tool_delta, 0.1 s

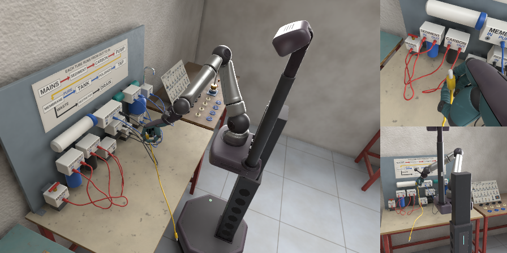R -81 801 853, -9 88 -46, -93 9 35, 0, tips 17 44 104, 19 52 107, 7 45 63, -10 43 56, -22 42 51. Base. Camera 1161, 9 62 78, 99 -14 0

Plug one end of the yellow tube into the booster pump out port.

R500500500t506526475i508471473m500500500r500500500l501500501
